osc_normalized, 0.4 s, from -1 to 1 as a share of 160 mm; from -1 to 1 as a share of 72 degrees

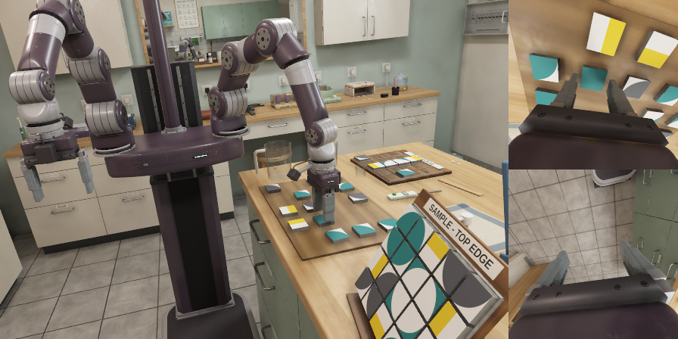R 424 -244 231, 0 0 -100, 0 100 0, 94. L 401 369 42, -1 0 -100, -100 -4 1, 54. Base. Camera 1226 29 515, -92 18 -35, 22 97 -9

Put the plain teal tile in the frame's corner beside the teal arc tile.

[0.000, 0.000, 0.000, 0.000, 0.000, 0.000, -1.00, 0.004, 0.000, -0.010, 0.000, 0.000, 0.000, -0.15, 0.000, 0.000, 0.000]
